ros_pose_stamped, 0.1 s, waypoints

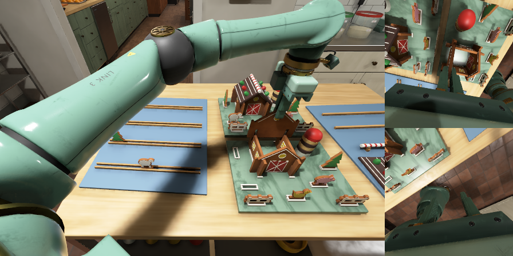R 447 -214 179, 1 1 -100, 26 -96 -1, 55. L 614 67 167, 0 0 -100, -83 -56 0, 6. Base. Head 34 43. Camera 166 47 465, 60 41 -68, 56 -83 0
right_pose: {position: {x: 0.4467, y: -0.2144, z: 0.1791}, orientation: {x: -0.991, y: -0.134, z: -0.003, w: 0.003}}
right_gripper: {position: 0.0547}
left_pose: {position: {x: 0.6135, y: 0.0665, z: 0.1674}, orientation: {x: -0.884, y: 0.467, z: 0.000, w: 0.001}}
left_gripper: {position: 0.0062}
base: {forward: 0.0000, left: 0.0000, turn_left: 0.000}
head: {pan: 0.599, tilt: 0.750}

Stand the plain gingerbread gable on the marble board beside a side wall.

right_pose: {position: {x: 0.4467, y: -0.2143, z: 0.1789}, orientation: {x: -0.991, y: -0.134, z: -0.003, w: 0.002}}
left_pose: {position: {x: 0.6131, y: 0.0670, z: 0.1579}, orientation: {x: -0.882, y: 0.471, z: 0.003, w: 0.004}}
left_gripper: {position: 0.0060}
base: {forward: -0.0001, left: 0.0002, turn_left: 0.000}
head: {pan: 0.584, tilt: 0.753}
